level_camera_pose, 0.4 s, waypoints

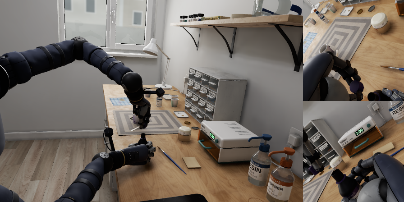R -4 443 873, 15 22 96, 98 -15 -12, 33, tips 15 21 125, 22 69 126, 4 69 125, -12 65 121, -28 64 110. L -9 364 902, 0 100 1, -31 1 -95, 16, tips 14 -31 124, 24 -62 125, 6 -62 125, -10 -43 56, -22 -41 51. Camera 495, 2 28 96, 100 -7 0
R499611468515522596598485488033t500500500i500500500m500500500r500500500l500500500 L498591476500600501469501405016t500500500i500500500m500500500r500500500l500500500

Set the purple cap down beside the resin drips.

R499611468515523596598485488018t498525493i499485496m500494498r499498500l500501500 L497593483500600500442501419000t502488497i499507498m500505498r500500499l501500500
